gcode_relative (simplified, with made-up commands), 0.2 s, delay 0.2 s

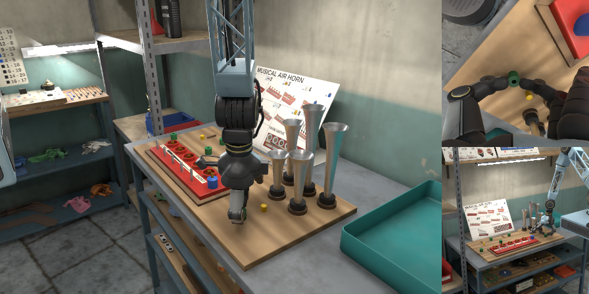R 597 -52 39, 7 7 -100, 72 69 10, 19, tips 0 -25 157, 30 122 160, 0 17 159, -30 122 159. Base. Camera 210 -593 523, 48 77 -42, 84 -54 -4

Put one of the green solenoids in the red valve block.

G91 G1 X-0.1 Y1.5 Z13.4 A0.0 B0.0 C0.0 S2.2
M100 (ring) 0.0 -4.8 3.3
